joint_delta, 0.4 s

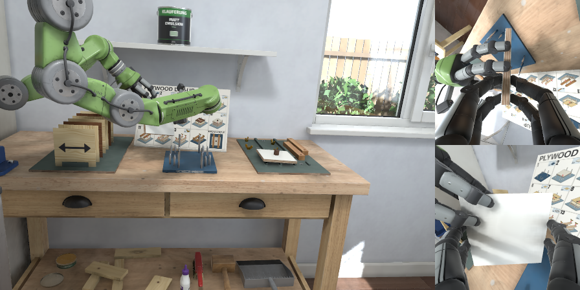R joints 31 -4 57 45 114 -126 61, 557 -214 1071, 35 86 -37, 88 -44 -19, 126, tips 18 -76 145, 18 75 146, -18 75 145, -18 -76 145. L joints -36 -4 59 70 38 -98 -36, 538 -176 1120, 46 -50 -73, 34 86 -37, 5, tips 19 9 146, 18 -12 146, -18 -12 146, -18 9 146. Torso joints 814. Base. Camera -593 -786 1323, 92 27 -27, 30 -95 6

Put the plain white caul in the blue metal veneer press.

R499499500500500501501468t500517505i500471506m500472506r500527506 L504505505497507493500504t500503500i500499500m500497500r500503500 B500500500
